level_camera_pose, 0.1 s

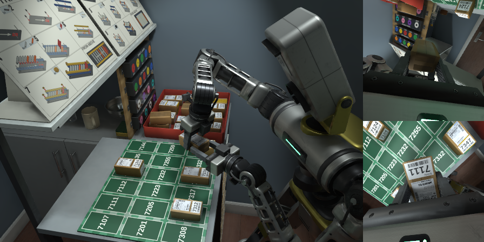R 12 610 808, -17 97 17, 73 0 68, 54. L 35 610 783, -69 0 73, -73 0 -69, 54. Base. Camera 783, -3 54 84, 100 5 0
R503652452483597517573500568054 L509653446431500573427500431054 B500500500

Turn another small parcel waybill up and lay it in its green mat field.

R503652452483597517573500568050 L509653446431500573427500431073
